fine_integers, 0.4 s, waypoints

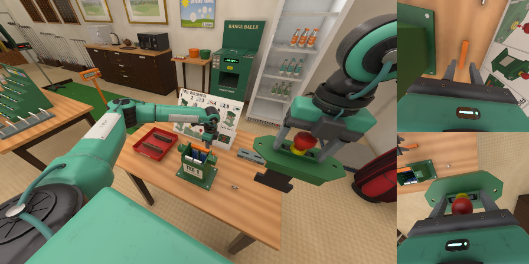R 420 -87 394, 0 0 -100, 1 -100 0, 80. L 620 207 68, -1 0 -100, 100 0 -1, 34. Base. Head 26 42. Camera 131 37 639, 67 32 -67, 44 -90 0
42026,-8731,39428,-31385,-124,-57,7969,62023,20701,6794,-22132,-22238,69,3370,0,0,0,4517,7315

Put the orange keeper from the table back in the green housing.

42015,-8712,39584,-31381,-124,-61,6968,62019,20813,1890,-22156,-22269,-52,3370,-5,-1,1,4508,7316
